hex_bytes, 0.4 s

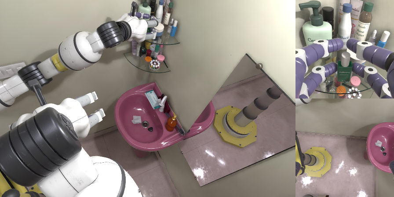R -204 560 270, -24 82 52, 87 -6 50, 202, tips 29 -117 235, 29 116 235, -29 116 235, -29 -116 235. L 78 624 895, 50 34 80, 86 -8 -50, 5, tips 29 15 234, 29 -15 233, -29 -27 235, -29 27 235. Camera 2171, 10 83 55, 99 -12 0

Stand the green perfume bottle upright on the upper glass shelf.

800800800800800800000800800800800800800800800800800800800800800800800800800FF98007DF7E68008197EE8008287ED8007DD7EC
